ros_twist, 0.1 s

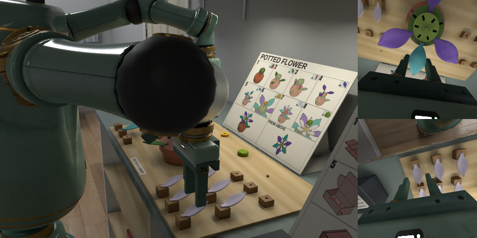R 338 -289 77, 1 0 -100, -1 100 0, 42. L 500 7 172, 4 -7 -100, -1 100 -7, 41. Base. Camera 97 -823 434, 34 88 -32, 93 -36 -1

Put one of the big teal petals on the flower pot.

right_twist: {linear: {x: 0.000, y: 0.000, z: 0.000}, angular: {x: 0.00, y: 0.00, z: 0.00}}
right_gripper: {position: 0.042}
left_twist: {linear: {x: 0.000, y: 0.004, z: -0.009}, angular: {x: 0.00, y: 0.00, z: 0.00}}
left_gripper: {position: 0.033}
cmd_vel: {linear: {x: 0.000, y: 0.000}, angular: {z: 0.00}}
